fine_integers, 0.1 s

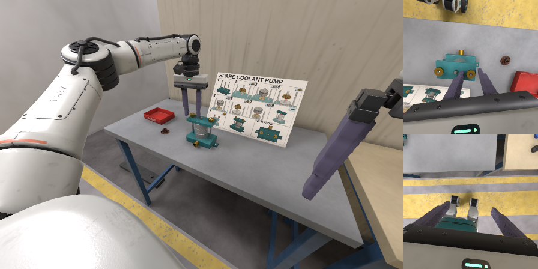R 318 -61 243, 0 0 -100, 0 -100 0, 128. L 543 438 137, 0 0 -100, -40 92 0, 44. Base. Camera 138 56 407, 64 52 -57, 63 -78 0
31790,-6091,24255,-31413,1,0,12800,54251,43813,13684,6348,-30764,-4,4431,0,0,0

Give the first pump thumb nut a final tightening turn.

31798,-6101,24236,-31415,-1,0,12800,54251,43814,14584,6371,-30756,5,4431,0,0,0
